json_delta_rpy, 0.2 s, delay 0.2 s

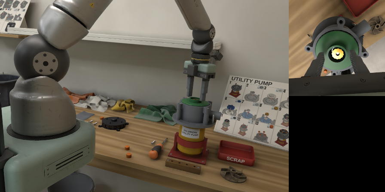R 526 -211 237, 1 0 -100, -40 -91 0, 54. Base. Camera -325 -480 448, 84 48 -25, 51 -86 7

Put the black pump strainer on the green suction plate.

{"arm": {"position": {"x": 5.3, "y": 41.7, "z": 9.9}, "rotation": {"roll": 0.0, "pitch": -0.1, "yaw": 3.6}, "grip": 0.42}}
